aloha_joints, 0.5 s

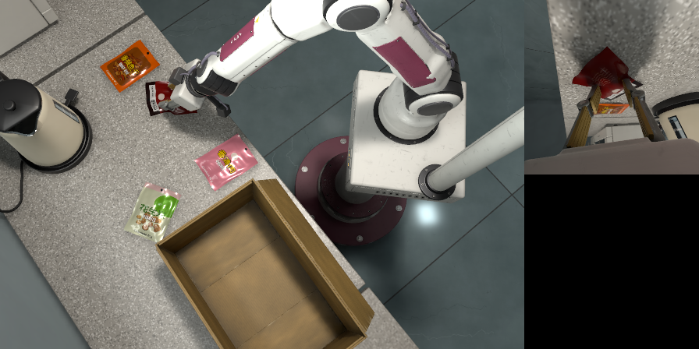R joints -9 30 116 -79 14 -81, 616 31 894, 54 -15 -83, 26 97 0, 46. Camera 331 487 1966, 3 -25 -97, -99 -12 0
[-0.159, 0.521, 2.019, -1.387, 0.236, -1.405, 0.32]

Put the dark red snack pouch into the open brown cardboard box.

[-0.158, 0.524, 2.025, -1.433, 0.232, -1.356, 0.09]
